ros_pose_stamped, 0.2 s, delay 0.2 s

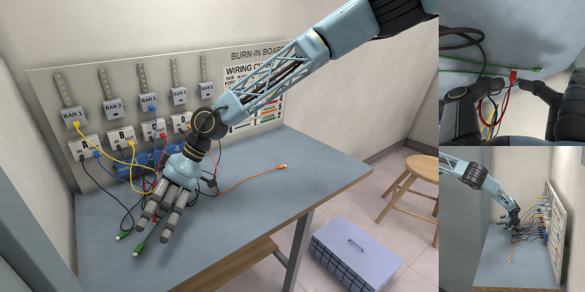R 619 446 40, -15 60 -78, -94 17 31, 25, tips 0 -25 158, 30 122 159, 0 23 160, -30 125 157. Camera 146 393 505, 83 -22 -51, -27 -96 -3
pose: {position: {x: 0.6187, y: 0.4455, z: 0.0403}, orientation: {x: -0.570, y: 0.753, z: 0.304, w: 0.129}}
gripper: {position: 0.0248}
thumb: {thumb_x: 0.0000, thumb_y: -0.0252, thumb_z: 0.1581}
index: {index_x: 0.0303, index_y: 0.1219, index_z: 0.1595}
middle: {middle_x: 0.0000, middle_y: 0.0228, middle_z: 0.1598}
ring: {ring_x: -0.0303, ring_y: 0.1246, ring_z: 0.1566}

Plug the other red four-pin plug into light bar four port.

pose: {position: {x: 0.6182, y: 0.4484, z: 0.0374}, orientation: {x: -0.576, y: 0.748, z: 0.305, w: 0.127}}
gripper: {position: 0.0239}
thumb: {thumb_x: 0.0000, thumb_y: -0.0251, thumb_z: 0.1582}
index: {index_x: 0.0303, index_y: 0.1249, index_z: 0.1565}
middle: {middle_x: 0.0000, middle_y: 0.0225, middle_z: 0.1599}
ring: {ring_x: -0.0303, ring_y: 0.1247, ring_z: 0.1565}
